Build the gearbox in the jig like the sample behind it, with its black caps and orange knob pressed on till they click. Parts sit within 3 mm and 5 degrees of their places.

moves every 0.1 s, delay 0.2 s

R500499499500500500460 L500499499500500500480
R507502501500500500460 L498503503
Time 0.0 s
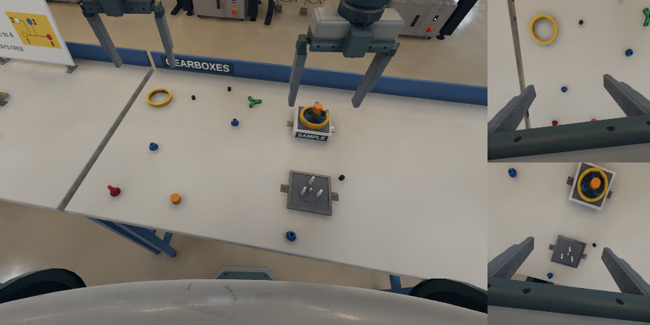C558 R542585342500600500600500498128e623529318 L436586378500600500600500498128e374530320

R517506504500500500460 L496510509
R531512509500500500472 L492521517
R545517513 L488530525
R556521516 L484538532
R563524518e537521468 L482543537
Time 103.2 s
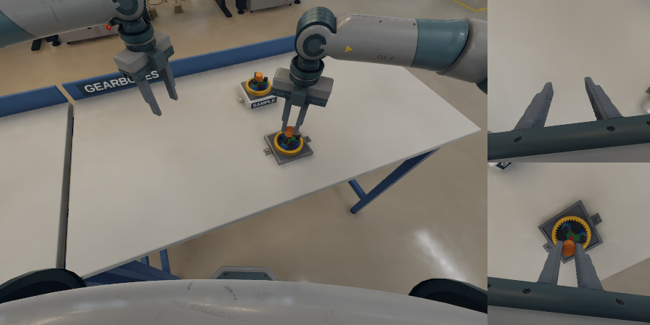C558 R533623355500600500595500467023e613553327 L443611367500600500549500587060e372544320

hold
R501499499
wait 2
R500500499
R499502500
R499504500
R500506500
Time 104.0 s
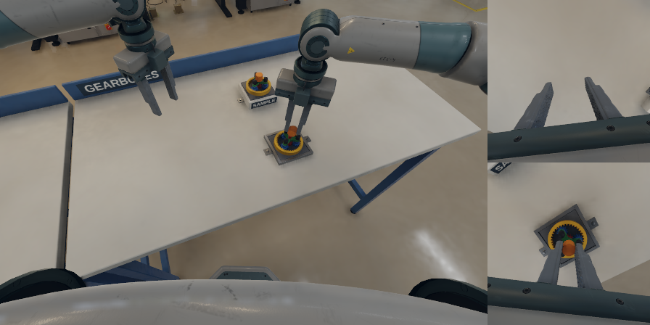C558 R534624356500600500595500467023e614553327 L443611367500600500549500587060e372544320

R500507499
R500507499
R500507499
R500506499
R501505499
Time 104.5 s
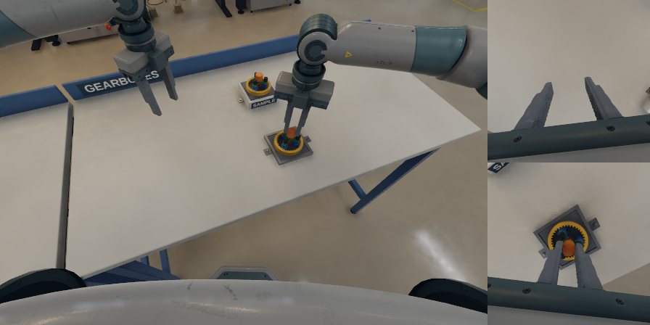C558 R534626356500600500595500468023e614555327 L443611367500600500549500587060e372544320

hold
hold
hold
R501500499500500500510
R501500499500500500508
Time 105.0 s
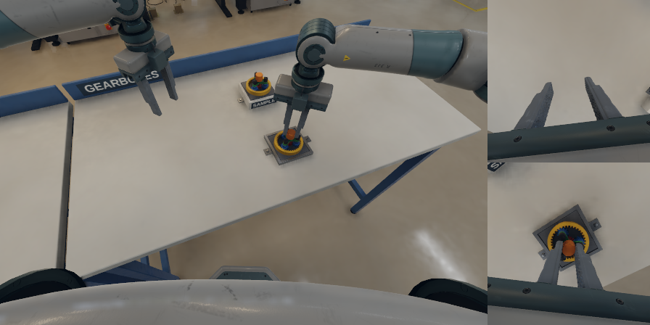C558 R534628356500600500595500468023e614556327 L443611367500600500549500587060e372544320

hold
hold
R500498498
R500492498
R499487498
R500487498
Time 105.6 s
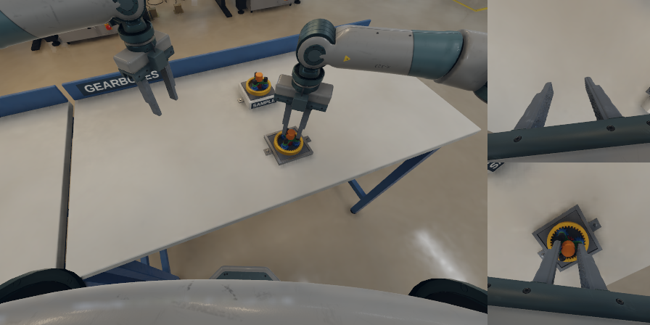C558 R534628356500600500595500467031e614556327 L443611367500600500549500587060e372544320

hold
R500496499
hold
R500499499500500500469
R500499499
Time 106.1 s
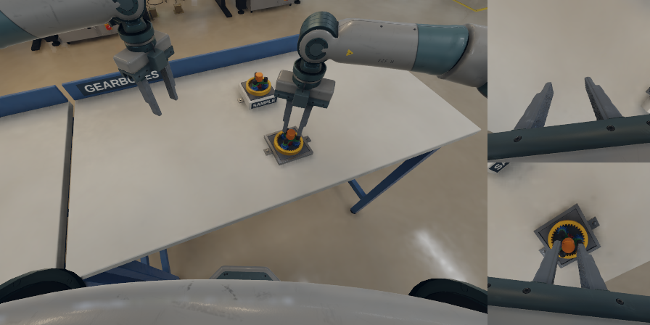C558 R534625356500600500595500467031e614554327 L443611367500600500549500587060e372544320

hold
hold
R500500499
R500504499
R500510499
R501513499
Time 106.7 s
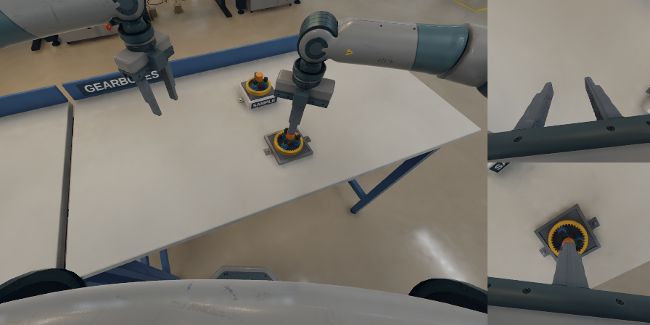C558 R534625356500600500595500467000e614554327 L443611367500600500549500587060e372544320

R501514499
R501516499
R501517499
hold
hold
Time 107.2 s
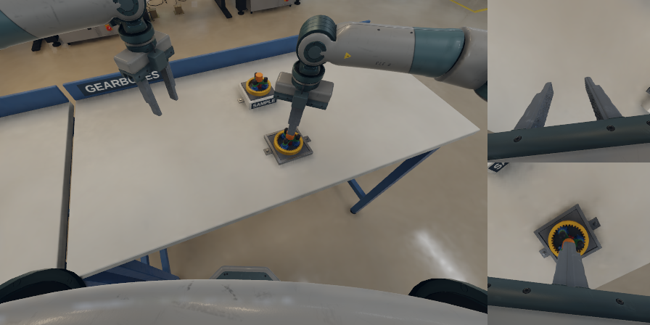C558 R534626357500600500595500468000e614555328 L443611368500600501549499587060e372544321

hold
R501506499
R501494499
R501481499
R501466499
R501448497
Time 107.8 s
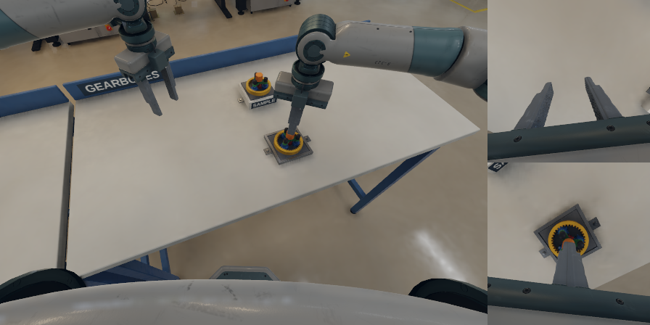C558 R534626356501600499595499468000e613555327 L443611368500600500549500587060e372544321

R502439496501500500540 L500497496500500500500
R510436497500500500540e506464495
R521440498500500500540e514466489
R539455499500500500536e527475480
R553472498
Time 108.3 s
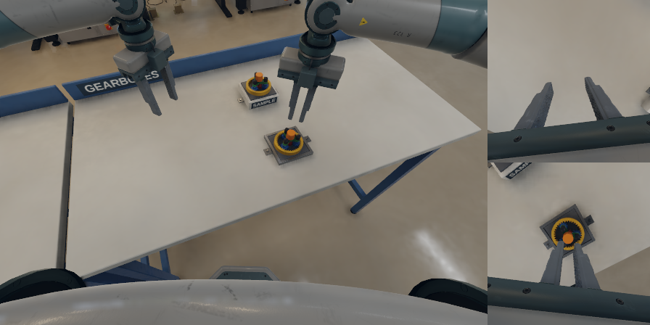C558 R535606356500600500595500467043e616542326 L443611367500600500549500587060e372544320

R559490497 L501499499
R556502497
R546509497
R534512498
R521509498
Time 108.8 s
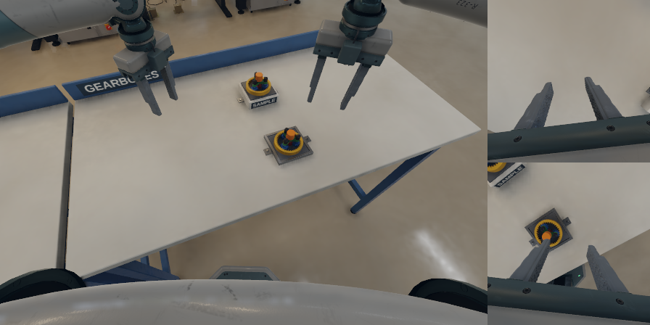C558 R554598356500600500595500467070e630541314 L443611367500600500549500587060e372544320

hold
hold
hold
hold
hold
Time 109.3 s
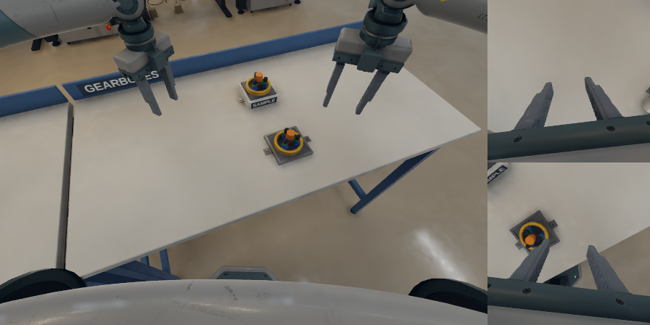C558 R561601355500600500595500468070e634543311 L443611367500600500549500587060e372544320

hold
R499499499
hold
hold
R499499499
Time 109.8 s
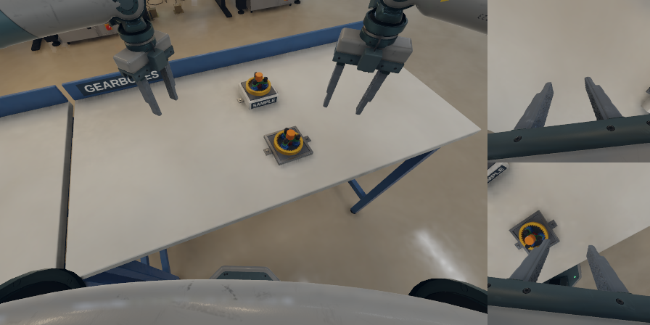C558 R561601355500600500595500467070e634542311 L443611367500600500549500587060e372544320

hold
hold
hold
hold
hold
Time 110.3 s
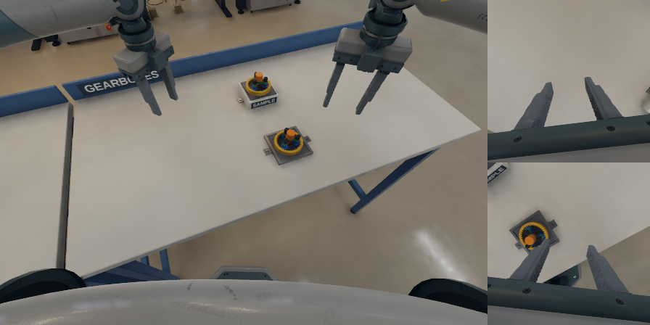C558 R561601355500600500595500467070e634542311 L443611367500600500549500587060e372544320

done
